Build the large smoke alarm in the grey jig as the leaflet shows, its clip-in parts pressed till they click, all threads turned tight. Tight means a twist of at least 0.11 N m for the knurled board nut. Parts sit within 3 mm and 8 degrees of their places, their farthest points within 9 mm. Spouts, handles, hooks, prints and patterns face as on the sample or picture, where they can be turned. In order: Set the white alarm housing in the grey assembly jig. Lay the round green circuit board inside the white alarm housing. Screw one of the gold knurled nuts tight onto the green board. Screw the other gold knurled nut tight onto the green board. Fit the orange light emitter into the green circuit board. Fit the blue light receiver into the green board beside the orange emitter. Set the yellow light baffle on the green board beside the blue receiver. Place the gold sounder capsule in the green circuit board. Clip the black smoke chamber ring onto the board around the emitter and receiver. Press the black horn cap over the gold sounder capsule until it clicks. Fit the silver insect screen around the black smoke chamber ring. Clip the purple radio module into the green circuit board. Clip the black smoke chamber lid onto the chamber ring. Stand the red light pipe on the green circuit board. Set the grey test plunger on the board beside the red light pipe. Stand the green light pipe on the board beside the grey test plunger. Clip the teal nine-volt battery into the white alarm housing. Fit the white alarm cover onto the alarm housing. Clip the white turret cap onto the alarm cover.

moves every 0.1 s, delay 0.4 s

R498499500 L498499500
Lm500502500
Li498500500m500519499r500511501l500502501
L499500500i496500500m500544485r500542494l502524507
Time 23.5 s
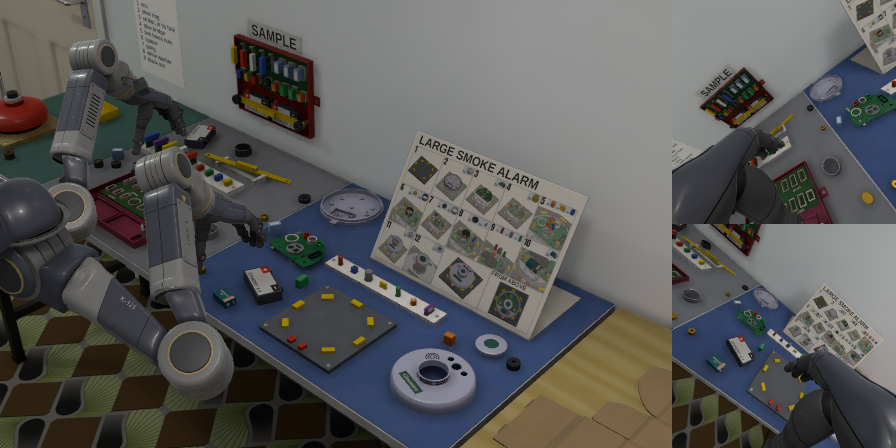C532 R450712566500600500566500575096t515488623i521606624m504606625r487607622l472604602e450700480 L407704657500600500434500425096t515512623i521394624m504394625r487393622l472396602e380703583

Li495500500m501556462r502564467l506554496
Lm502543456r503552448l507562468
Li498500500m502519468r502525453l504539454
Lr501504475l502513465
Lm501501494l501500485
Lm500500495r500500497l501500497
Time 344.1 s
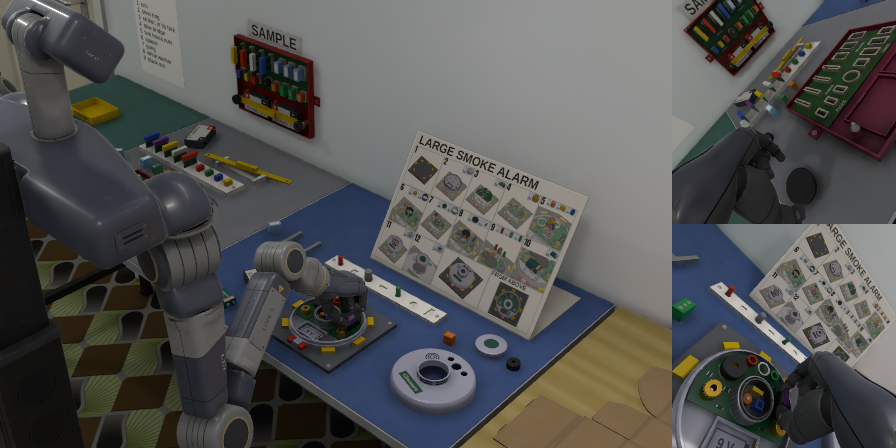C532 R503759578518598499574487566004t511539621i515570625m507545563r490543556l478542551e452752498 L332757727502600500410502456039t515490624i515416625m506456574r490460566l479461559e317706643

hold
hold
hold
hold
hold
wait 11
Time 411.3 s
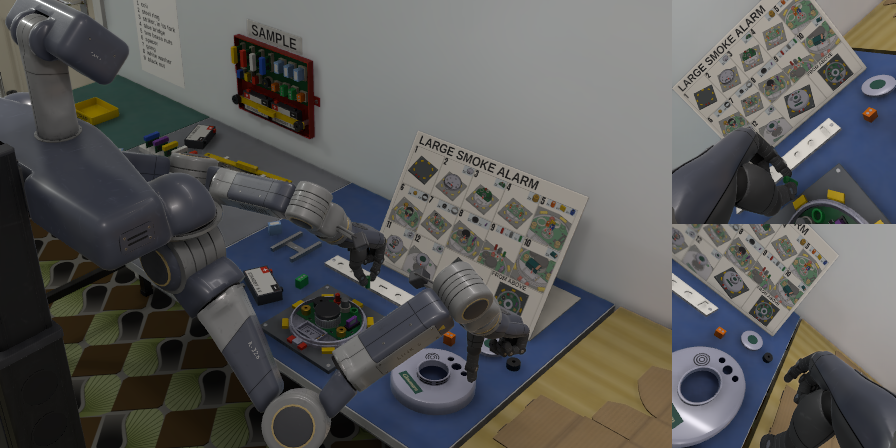C532 R560740527500600500569500573049t515503625i515590626m506543574r490540566l479539560e484728479 L512745592505600504425506434000t515464624i516443626m507456565r490458557l478459552e428707622

L499507500e500500500
hold
L499499500
hold
L498500500
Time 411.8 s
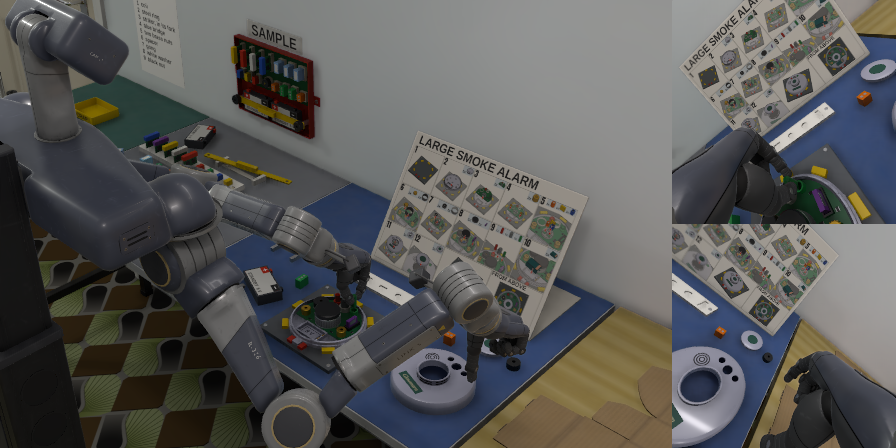C532 R560740527500600500569500573049t515503625i515590626m506543574r490540566l479539560e484728479 L506753588505600505431507428000t515464624i516443626m507456565r490458557l478459552e427712619

L498502500
L498505500500500501500
L498507500
L499507500
L499506500
L498505500
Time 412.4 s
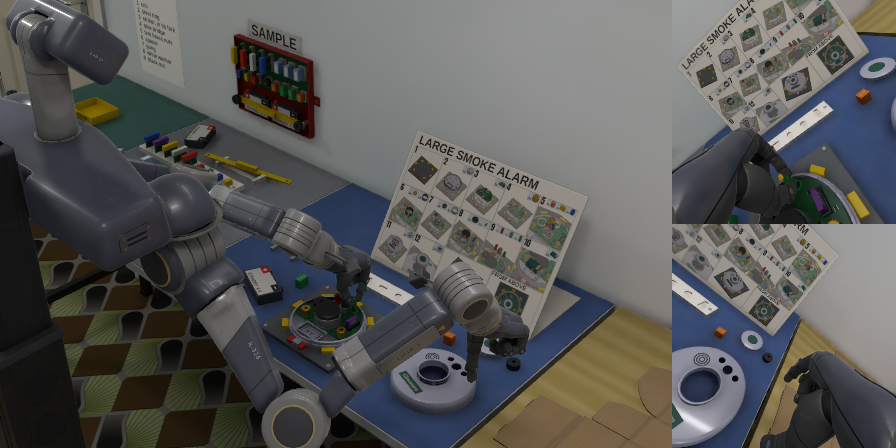C532 R560740527500600500569500573049t515503625i515590626m506543574r490540566l479539560e484728479 L506754588505600505431507428000t515464624i516443626m507456565r490458557l478459552e427712619

hold
L499500500
Lt500494498i501508497
hold
Lt500495499i501506498
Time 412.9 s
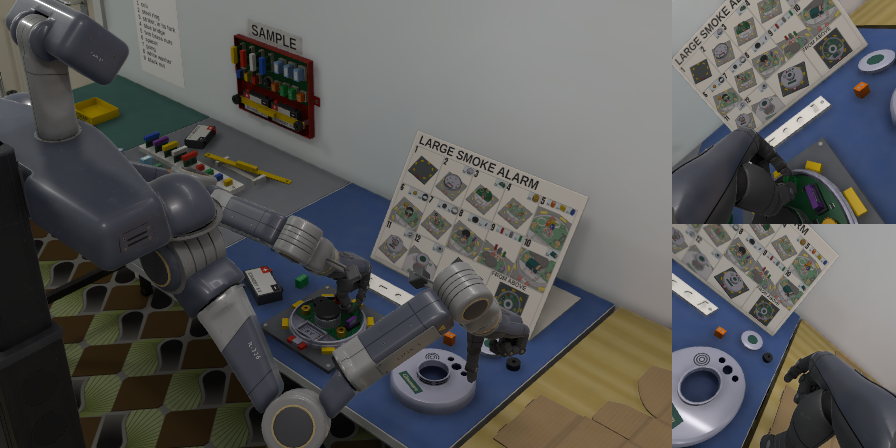C532 R560740527500600500569500573049t515503625i515590626m506543574r490540566l479539560e484728479 L506757588504600505431507428000t515464624i516443626m507456565r490458557l478459552e426713618

Lt500498500i500502500
Lt501500500i500499500
Lt501502500i500497500
Lt501503500i500496500
Lt500503500
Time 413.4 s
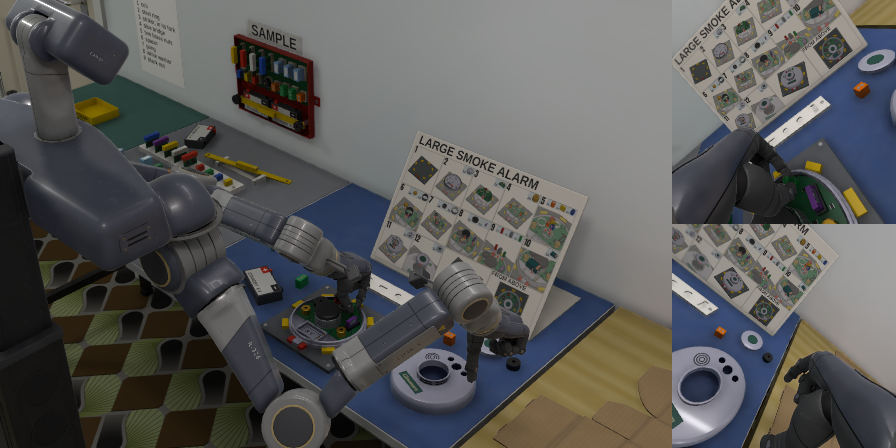C532 R560740527500600500569500573049t515503625i515590626m506543574r490540566l479539560e484728479 L507757588504600505431507428000t515464624i516444625m507456565r490458557l478459552e426713618

Lt500501500i499497500m500500502r500501502l500501501
Lt500501500r500501504l500500503
L498498500m500502504l500500504
L498494500m500502505l500501503
L499489500r500500502l500501502
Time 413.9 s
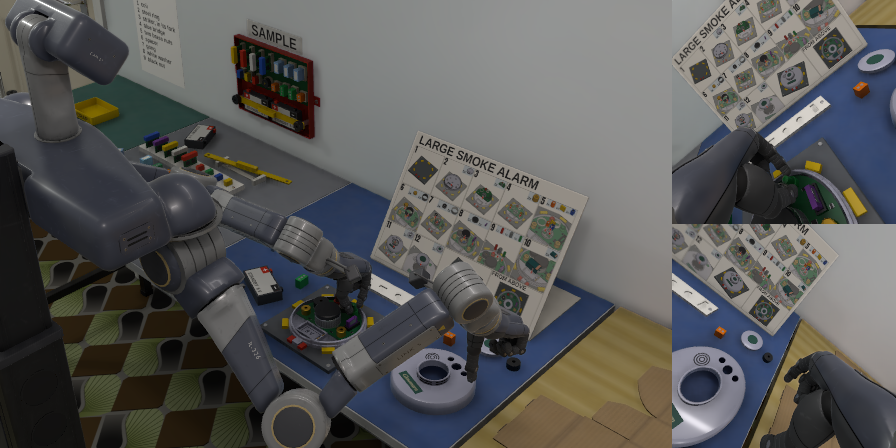C532 R560740527500600500569500573049t515503625i515590626m506543574r490540566l479539560e484728479 L506757588504600505431506428005t515467624i516439626m507456565r490458557l478459552e426713618

L499482500l500500502
L499478500m500500502r499500502l500500502
L499480500r499500502
L498486500
L498492500m499499501r500500502l501500501
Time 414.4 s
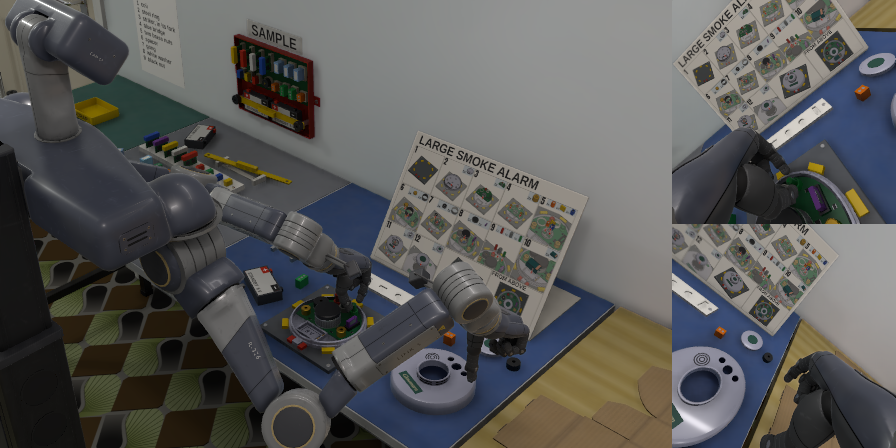C532 R560740527500600500569500573049t515503625i515590626m506543574r490540566l479539560e484728479 L506754588504600505431506428005t515468624i515438626m507458571r490459562l478460556e427713618

Le501496501
Lm500499501l501501501
Lm500499501r500501501
Lm500499501
Lt500505501i500494501m500499505
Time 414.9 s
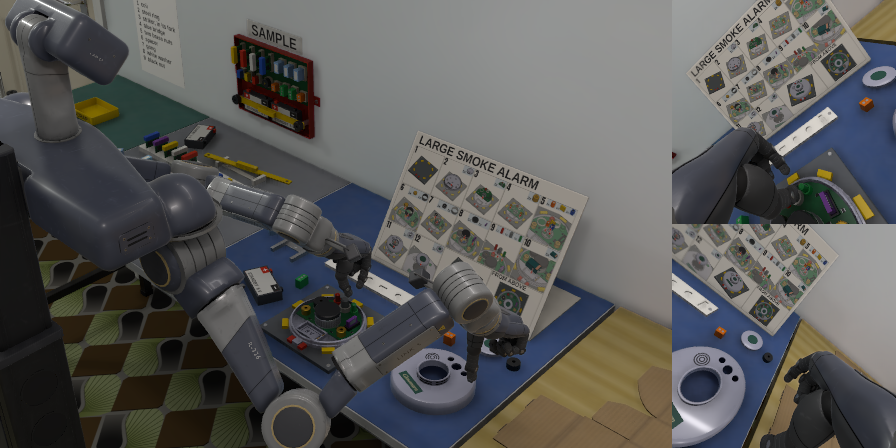C532 R560740527500600500569500573049t515503625i515590626m506543574r490540566l479539560e484728479 L506747588504600505431507428005t515468624i515438626m506458573r490459564l478460558e428710619

Lt499518502i499479502m499496521
Lt500533501i505466501m498475543
Lt500538498i507468498m497447545
Lt501529497i507476496m500444530
Lt500515497i505488497m502460509
Lm503482500
